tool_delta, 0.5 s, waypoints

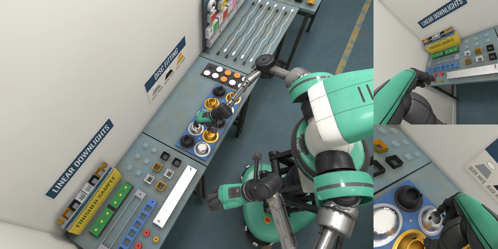R 4 1230 678, 1 100 0, -94 0 34, 30, tips 15 16 125, 15 78 125, 6 44 74, -10 40 66, -22 39 60. L 80 932 230, 0 100 0, 100 0 -2, 96, tips 15 12 123, 21 -106 124, 4 -106 125, -13 -107 122, -28 -104 102. Base. Camera 1318, -6 87 49, 100 7 0

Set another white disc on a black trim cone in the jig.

R314548506500500531500t500501500i500500500m500500500r500500500l500500500 L500500500 B500500500
